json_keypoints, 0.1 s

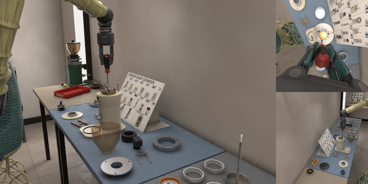R 629 -130 400, 0 -2 -100, 85 -53 1, 30. Base. Camera 151 -1365 594, 46 85 -27, 88 -48 -1
{"arm": {"points": [629.4, -128.0, 519.6, 607.6, -116.5, 399.5, 650.3, -143.2, 399.8]}, "base": [0.0, 0.0, 0.000]}

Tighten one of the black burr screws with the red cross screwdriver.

{"arm": {"points": [629.4, -127.9, 523.9, 619.6, -125.4, 403.9, 637.4, -134.6, 403.9]}}
